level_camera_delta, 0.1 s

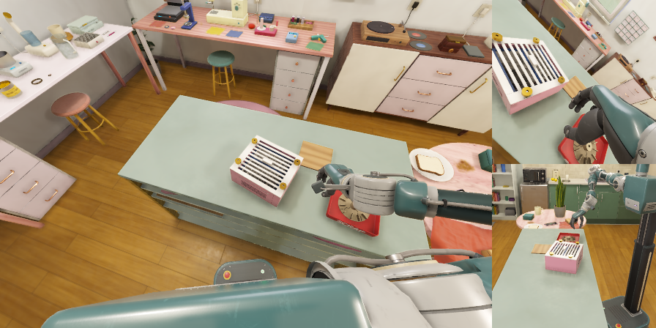R 253 536 246, -1 100 0, 9 0 100, 34, tips 14 22 124, 24 71 126, 6 72 125, -10 40 66, -22 39 59. Base. Head -5 58. Camera 739, 0 85 53, 100 0 0

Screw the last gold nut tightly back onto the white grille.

done
